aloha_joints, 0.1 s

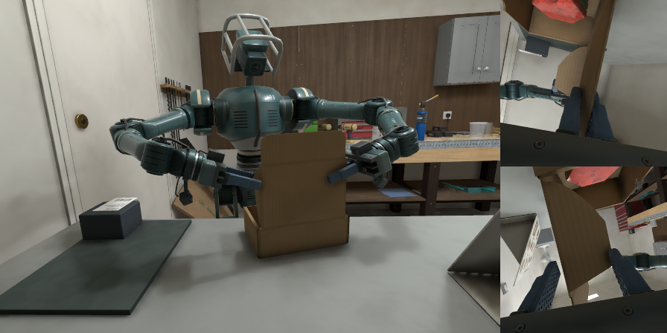R joints 73 46 -80 74 -29 62 -85, 543 -121 187, 0 94 -33, -100 0 2, 63. L joints 85 37 -101 68 -14 56 -94, 566 68 181, 0 -94 -35, 100 0 1, 9. Torso joints 428. Base. Camera 1080 -237 331, -96 20 -20, 22 98 -4
[1.485, 0.644, -1.759, 1.195, -0.237, 0.973, -1.645, 0.08, 1.272, 0.805, -1.397, 1.297, -0.514, 1.087, -1.489, 0.57, 0.428, 0.000, 0.000, 0.000]

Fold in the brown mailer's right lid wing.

[1.484, 0.648, -1.759, 1.205, -0.236, 0.962, -1.643, 0.00, 1.277, 0.759, -1.400, 1.299, -0.531, 1.043, -1.462, 0.40, 0.428, 0.000, 0.000, 0.000]
